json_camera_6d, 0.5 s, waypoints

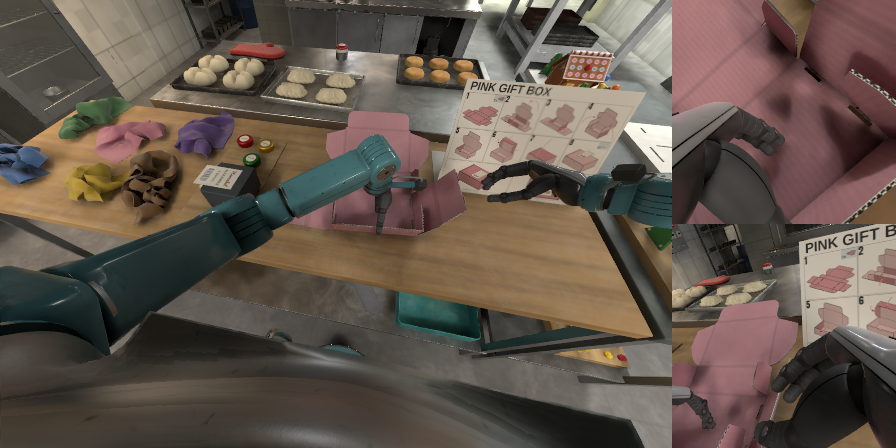R 339 -74 486, -81 26 53, 16 -77 62, 31, tips 15 24 125, 21 70 125, 4 70 125. L 123 -15 613, 6 84 54, -16 54 -82, 96, tips 10 10 122, 21 -104 125, 4 -103 125. Base. Camera 541, 0 -56 -83
{"right": {"position": [0.339, -0.074, 0.486], "rotation": [-0.571, -0.583, -0.578, 0.161, -0.770, 0.617], "gripper": 0.031, "thumb": [0.015, 0.024, 0.125], "index": [0.021, 0.070, 0.125], "middle": [0.004, 0.070, 0.125]}, "left": {"position": [0.123, -0.015, 0.613], "rotation": [0.984, 0.036, -0.172, -0.164, 0.542, -0.824], "gripper": 0.096, "thumb": [0.010, 0.010, 0.122], "index": [0.021, -0.104, 0.125], "middle": [0.004, -0.103, 0.125]}, "base": [0.000, 0.000, 0.000]}

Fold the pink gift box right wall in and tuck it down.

{"right": {"position": [0.340, -0.075, 0.489], "rotation": [-0.569, -0.585, -0.578, 0.161, -0.768, 0.620], "gripper": 0.032, "thumb": [0.016, 0.024, 0.125], "index": [0.021, 0.070, 0.125], "middle": [0.004, 0.070, 0.125]}, "left": {"position": [0.118, 0.003, 0.627], "rotation": [0.984, 0.049, -0.171, -0.173, 0.484, -0.858], "gripper": 0.070, "thumb": [0.015, -0.011, 0.126], "index": [0.021, -0.088, 0.127], "middle": [0.004, -0.091, 0.126]}, "base": [0.000, 0.000, 0.000]}
